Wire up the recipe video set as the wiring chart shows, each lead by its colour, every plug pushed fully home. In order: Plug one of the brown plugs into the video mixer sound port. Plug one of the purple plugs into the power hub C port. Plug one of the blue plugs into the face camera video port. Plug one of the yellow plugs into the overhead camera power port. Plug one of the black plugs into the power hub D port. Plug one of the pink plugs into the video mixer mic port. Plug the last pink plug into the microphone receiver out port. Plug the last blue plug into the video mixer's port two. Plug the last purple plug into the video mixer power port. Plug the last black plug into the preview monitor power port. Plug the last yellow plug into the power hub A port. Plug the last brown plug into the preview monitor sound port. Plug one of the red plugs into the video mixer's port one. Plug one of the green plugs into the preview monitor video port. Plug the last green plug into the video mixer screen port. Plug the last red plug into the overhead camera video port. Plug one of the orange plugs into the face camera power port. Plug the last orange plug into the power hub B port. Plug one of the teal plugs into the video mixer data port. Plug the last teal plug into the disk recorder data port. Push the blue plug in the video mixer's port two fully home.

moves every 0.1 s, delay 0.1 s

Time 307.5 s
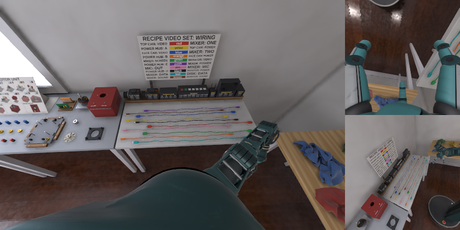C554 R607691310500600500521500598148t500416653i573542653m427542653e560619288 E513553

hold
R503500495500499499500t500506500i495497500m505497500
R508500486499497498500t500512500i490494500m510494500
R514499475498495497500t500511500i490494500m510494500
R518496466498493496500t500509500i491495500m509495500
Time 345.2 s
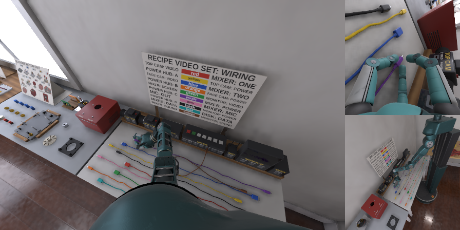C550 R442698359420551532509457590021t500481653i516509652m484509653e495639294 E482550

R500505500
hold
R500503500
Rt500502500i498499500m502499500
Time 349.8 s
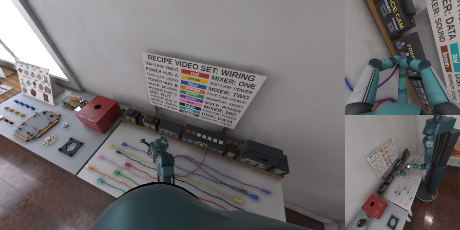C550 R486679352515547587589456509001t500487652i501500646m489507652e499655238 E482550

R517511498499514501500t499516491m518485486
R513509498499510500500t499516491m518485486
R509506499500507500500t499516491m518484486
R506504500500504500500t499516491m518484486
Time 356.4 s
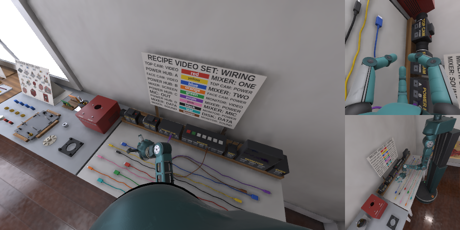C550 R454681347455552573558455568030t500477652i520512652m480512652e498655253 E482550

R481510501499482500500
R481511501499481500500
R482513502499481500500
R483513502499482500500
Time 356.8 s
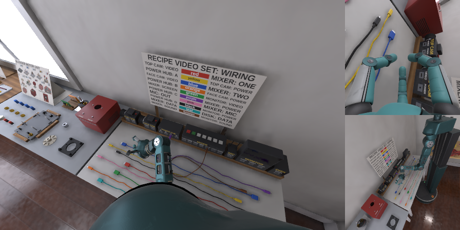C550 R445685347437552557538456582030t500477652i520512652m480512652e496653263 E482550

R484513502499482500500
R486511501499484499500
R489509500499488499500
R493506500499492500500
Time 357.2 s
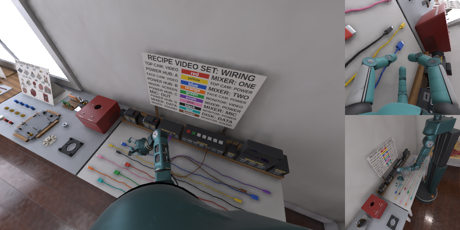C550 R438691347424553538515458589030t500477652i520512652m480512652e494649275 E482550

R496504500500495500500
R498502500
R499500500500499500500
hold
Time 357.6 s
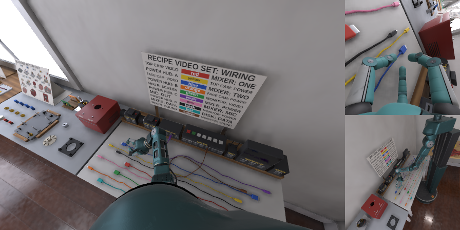C550 R436693347421553531508458590030t500477652i520512652m480512652e493647280 E482550

R500500501
hold
hold
hold
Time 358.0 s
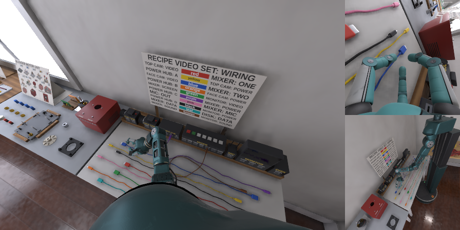C550 R436692347421553531507458590030t500477652i520512652m480512652e493647280 E482550

R489502504
R478505508
R473506510500500499500
R474506510500501499500
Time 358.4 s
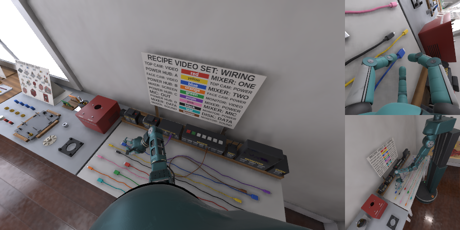C550 R429694349421553531507458590030t500477652i520512652m480512652e491645283 E482550

R481507508
R489509505
R496509502
R499507500
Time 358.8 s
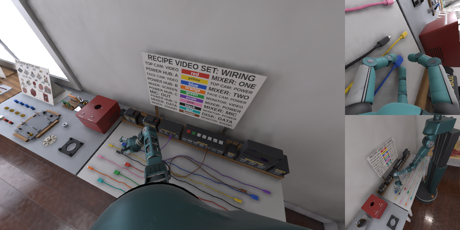C550 R422697352421553531508458590030t500477652i520512652m480512652e487642288 E482550

R500505500
hold
R501503500
Rt500499501m499500501
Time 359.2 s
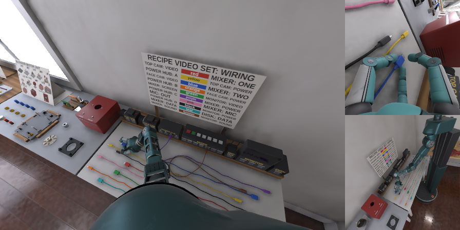C550 R422698352421553531508458590029t500477652i520512652m480511652e486641290 E482550

Rt500504501i496498501m503498501
hold
R500503500t500505500i496498500m504498500
Rt500500499i494497500m500500499
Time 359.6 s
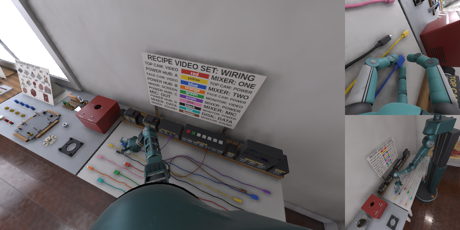C550 R422699352421553532508458590023t500481653i517510653m483510653e486641289 E482550

Rt500499500i495497500
Ri495497500
Rt500500501i498499499
Rt500508496i489494493m511494495
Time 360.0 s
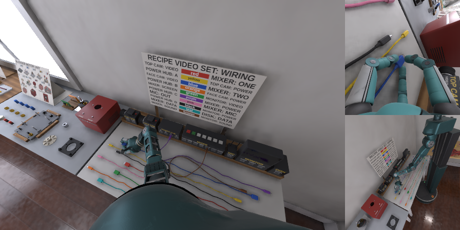C550 R422699352421553532508458590019t500481652i512507653m482510652e486641289 E482550

Rt500517491i480488485m521488488
Rt500522487i475486480m528484482
Ri484490487
Rt500521488i488493491
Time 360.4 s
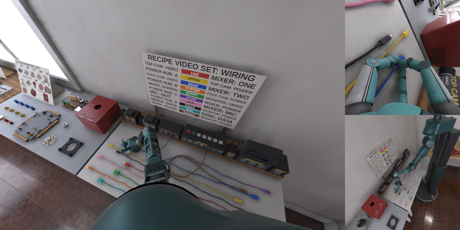C550 R422699352421553532508458590008t500483651i499499644m484509651e486641289 E482550

R500499499i489494492
R500495499
R500489500t500519490i492495494m524486484
R501485500t500515493i497498498m519489489
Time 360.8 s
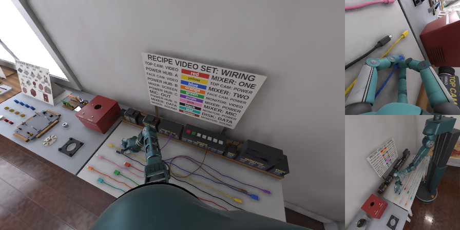C550 R422697352422553532508458590008t500483651i498499644m484509651e486642288 E482550

R501487500
R500493500
R500498500
hold
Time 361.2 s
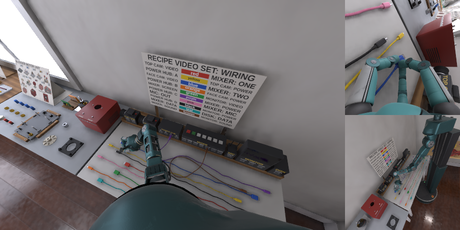C550 R422693352422554532508458590008t500483652i499499644m484509651e487643287 E482550

hold
R501496500500503500500
R502492500500507501500m519488488
R503488500501511501500m519488488
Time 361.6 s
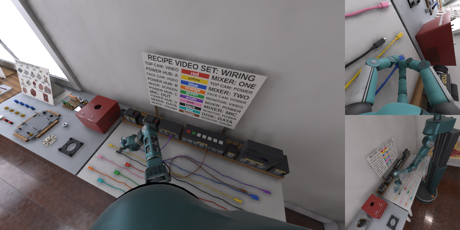C550 R423692352423553534510458590008t500483652i499499644m484509651e487643286 E482550

R504484500501514501500m518487488
R505482500501517501500m518487488
R506482500501518501500m518487488
R507482501501518501500i497498498m518487488
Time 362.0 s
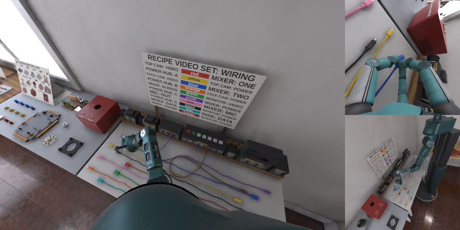C550 R425685353431552551530457585008t500483652i499499644m484509651e489648277 E482550

R509484502501518501500m518487488
R510487503501518501500m518487488
R511489504501519501500m518487488
R512491505500519501500m518487488
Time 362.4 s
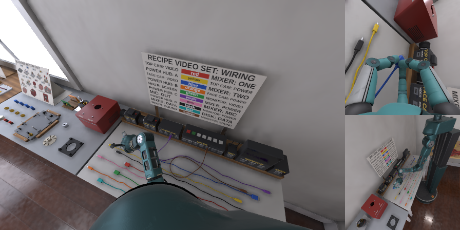C550 R429679354447551568552457573008t500483652i499499644m484509651e491652267 E482550

R512494506500518500500m518487489
R512496507500518500500m518486489
R513497508500518500500i497498499m518486489
R514500508500518500500m518486488
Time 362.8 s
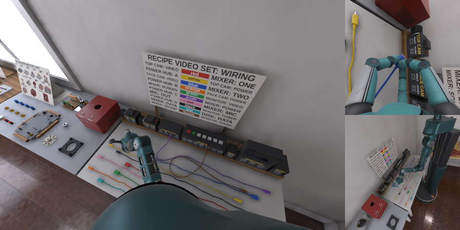C550 R435676358468551580571457556008t500483652i499499644m484509652e491653262 E482550

R514501508500519500500m518486488
R513503508500519500500t499516492m518486488
R513504508500518500500t499516492m518486488
R513507508500518500500t499516492m518486488
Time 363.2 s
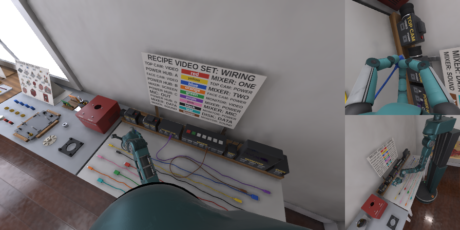C550 R442677361491551585583457535008t500483652i499499645m484509652e491653260 E482550

R513507509500518500500t499516492m518486488
R513509509499518500500t499517491i495498497m519485487
R513509508499518500500t499516492i497498498m518485488
R511509507500516500500t499516492m517485488
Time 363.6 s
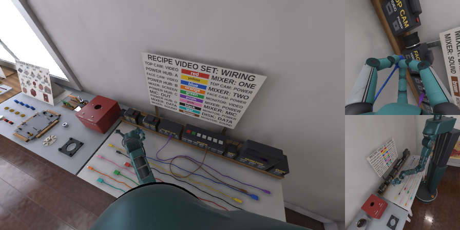C550 R448681365514552584590457512008t500483652i499499645m484509652e489653261 E482550

R509507506500514501500t499516492m517485488
R507506504500510501500t499516492m517485488
R506504503500507500500t499516492m517485488
Rt499516492m517485488
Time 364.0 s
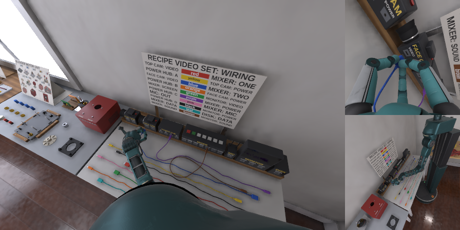C550 R453684367529552580591458495008t500483652i499499645m484509652e487652264 E482550

R501501501500502500500t499516492m517485488
Rt499516492i497499498m517485488
R500500500t499516492m518485488
Rt499516492m518485488
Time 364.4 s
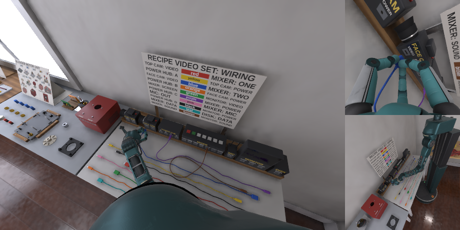C550 R453684368531552580590458492008t500483652i499499645m484509652e486652265 E482550

Rt499516492m518484488
Rt499516492m518484488
Rt499516492m518484488
Rt499516492i498499499m518484488
Rt499516492m518484488
Rt499516491m518484487
R501500502t499516491m518484487
R502499505500501500500t499516491m518484487
R502499506t499516492m518484487
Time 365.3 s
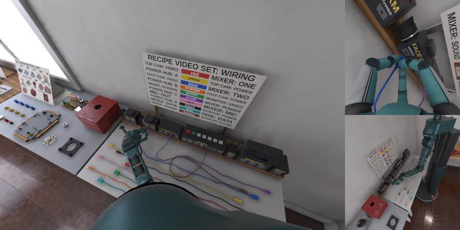C550 R453684368531552579590458492008t500483652i499499645m484509652e486652265 E482550

R502500506501501499500t499516492m518484487
R502500505t499516492m518484487
R502499505t499516492m518484487
R502500504t499516491m518484487
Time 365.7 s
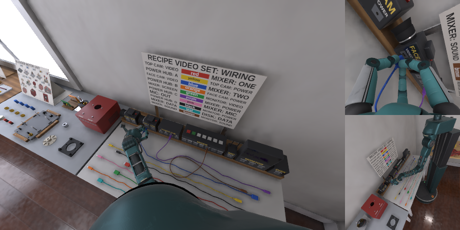C550 R454684371533551580590457491008t500483652i499499645m484509652e485651266 E482550

R502500504t499516492m518484487
R502500505t499516492i499500500m518483487
R503501506t499518490i496498498m520482485
R504501507t499521488i493497495m523481482
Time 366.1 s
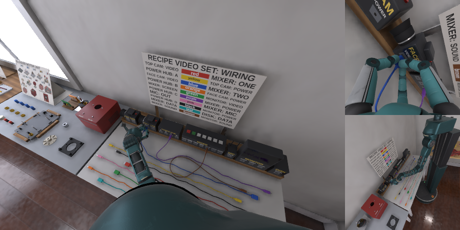C550 R455684373532551580590457491008t500483652i499499645m484509651e485651268 E482550

R505501508t499523487i491495493m525480480
R505501509t499522487m525480480
R505501510t499522487i491495494m525480480
R506501511t499521488m524480482
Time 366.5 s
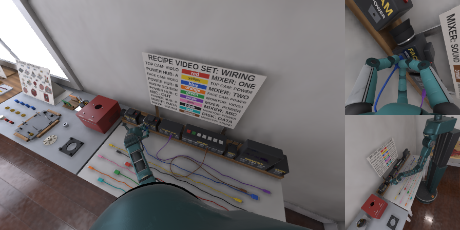C550 R456684374532552579590457491008t500483651i499499644m485509651e485651269 E482550

R506501512t499521488i492496495m524480482
R505501510t499521488m524480481
Ri488493490m526485482
hold
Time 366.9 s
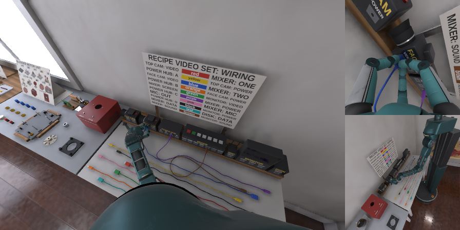C550 R456684375532552579590457491008t500483651i498499644m485509651e485650271 E482550

hold
R502500504
R500500499501501500500t500516492i491495493m520488488
R500500499t500506498i497498498m507496497
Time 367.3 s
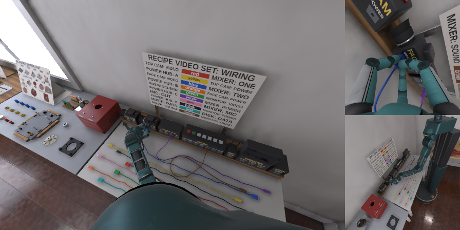C550 R456684374532552579590457491008t500483651i499499644m485509651e485650270 E482550

R501500499t500499500i500500499m499500500
Rt500499500i501501500
R501500500500500500500t500499499i502501500m499501499
R500500500t500499499i503502500m499501499
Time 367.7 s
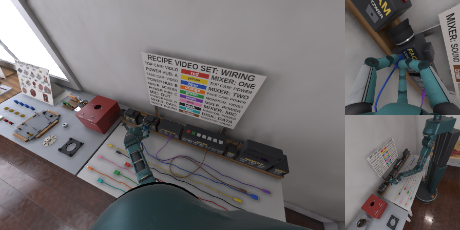C550 R455684374533551579590458490011t500480652i499499644m483510652e485651268 E482550

Ri502501500
hold
hold
R500500499
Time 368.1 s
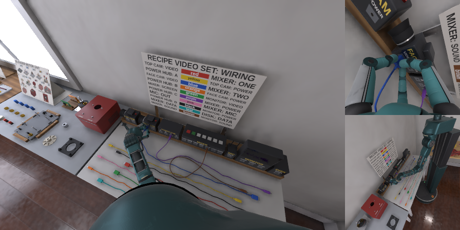C550 R455684373533551579590458490012t500479651i501500644m482510651e485651268 E482550

R500500499m501499500
R499498497
R498495495
R497490492
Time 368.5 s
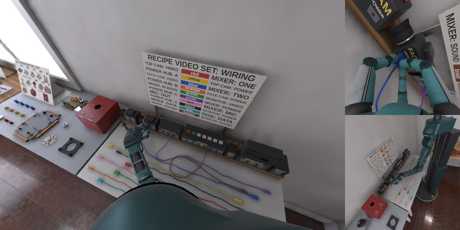C550 R455683372532551579590458490012t500479651i501501644m482510651e485651268 E482550

R496485490m501499500
R495480488t500500501i508505504m500500501
R494479488500499500500i515509509
R492487490500495500500i511506507
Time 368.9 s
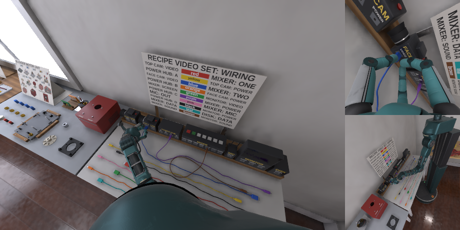C550 R453676368532551580590458491014t500479652i505503646m483510651e485651266 E482550

R489496492499490499500t500508497i497498499m510494495
R486502492499486499500t500501500i502501501m501499500
R484503491499483499500t500508497i492496496m510494496
R484504490499482499500t500498502i507504503m496502503
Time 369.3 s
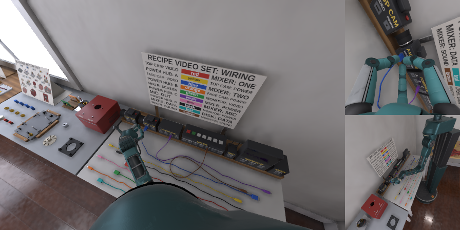C550 R448675364519552583590457506013t500483651i510506650m487507650e487652263 E482550

R484505490499482499500
R484505491499482500500
R484505492499482500500
R484506491500482500500
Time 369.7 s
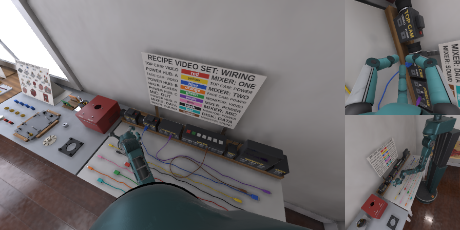C550 R440677360497553585585456530019t500482652i515509652m485509652e489653261 E482550

R484506491500482500500
R485506491499482500500
R485506492499482500500
R485507492500482500500
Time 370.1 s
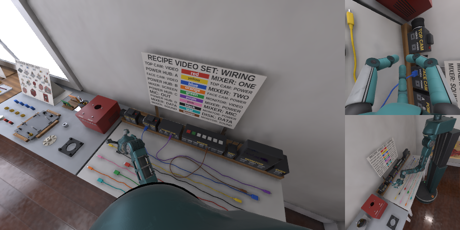C550 R433679356475553581573456552020t500482652i516509652m484509652e490653261 E482550

R485507492500482500500
R485508492500482501500
R486508492500482501500
R487508492500482500500
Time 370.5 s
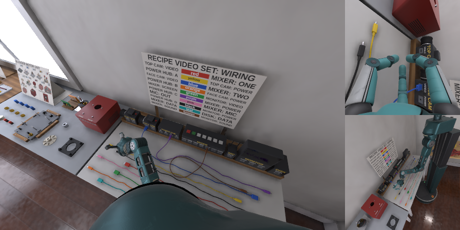C550 R426683352454553571557457570020t500482652i516509652m484509652e490653263 E482550

R487509492500482500500
R488510493499482501500
R488511494499482501500
R489512495500482501500
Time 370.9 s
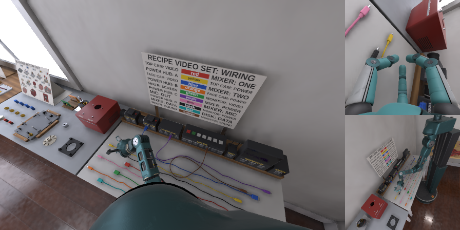C550 R420687348436553556537457583020t500482652i516509652m484509652e489651268 E482550

R490513494500482501500
R492511495500484501500
R494508496500487500500
R496505497500492500500
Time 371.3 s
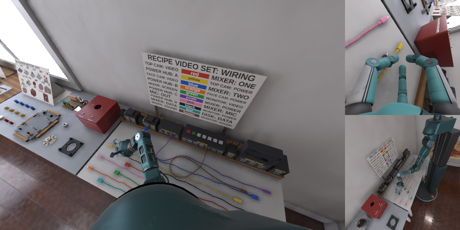C550 R415691345423551539516457589020t500482652i516509652m484509652e486648276 E482550

R497503498500495500500
R499502499
R500501500
hold
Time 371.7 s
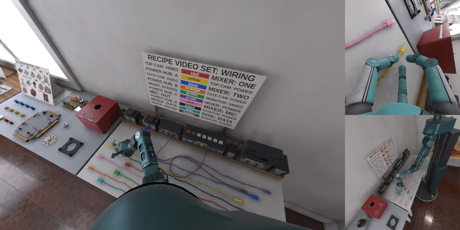C550 R414693344421551533510457590020t500482652i516509652m484509652e485646280 E482550

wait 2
R489502504500499500500
R478505509
R472506511
R474506510500499499500
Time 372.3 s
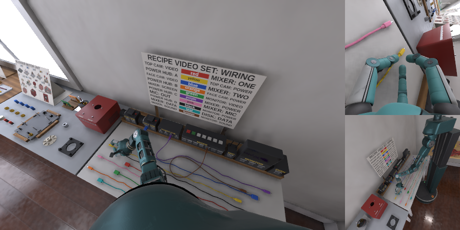C550 R409694346420551533509457590020t500482652i516509652m484509652e482644284 E482550

R481508507
R489510505
R496509502
R499506501
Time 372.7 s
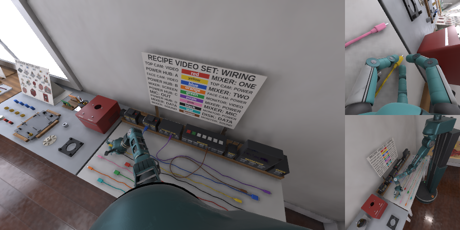C550 R401697349421552532508457590020t500482652i516509652m484509652e476637291 E482550

R500504500
R500503500
Rt500499500
hold
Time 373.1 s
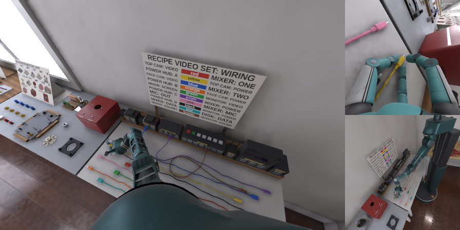C550 R400699350420551532508457590020t500482652i516509652m484509652e475636293 E482550

R501503500499500500500t500502500i498499500m502499500
Rt500504500i496498500m504498500
hold
R500502499i496497500m503498500
